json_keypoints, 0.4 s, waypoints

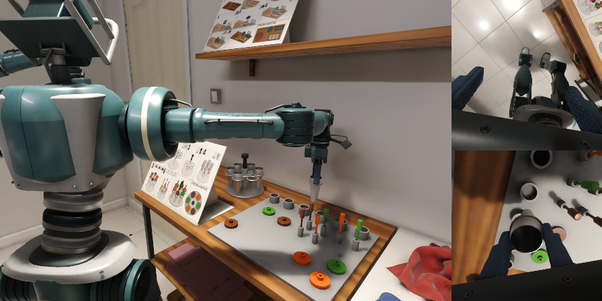R 301 -675 166, -1 0 -100, -98 18 1, 40. L 309 170 389, 0 0 -100, 0 -100 0, 110. Base. Camera -552 -432 511, 96 8 -28, 8 -100 -1
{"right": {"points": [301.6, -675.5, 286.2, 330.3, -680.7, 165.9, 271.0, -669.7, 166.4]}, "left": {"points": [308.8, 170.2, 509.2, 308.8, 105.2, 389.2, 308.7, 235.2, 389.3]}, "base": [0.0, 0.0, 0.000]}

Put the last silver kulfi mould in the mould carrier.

{"right": {"points": [402.0, -557.4, 305.1, 425.5, -562.6, 184.8, 376.4, -551.7, 185.3]}, "left": {"points": [308.9, 170.3, 509.1, 308.8, 105.3, 389.1, 308.7, 235.3, 389.1]}}
